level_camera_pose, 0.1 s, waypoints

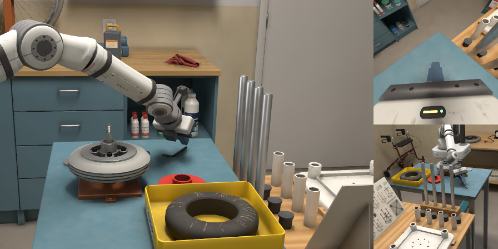R 12 500 1421, 32 70 63, 89 0 -45, 0. Base. Camera 534, 1 30 95, 100 -4 0
R503625605532570563589500455000 B500500500

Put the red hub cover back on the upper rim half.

R503620600531571563590500456040
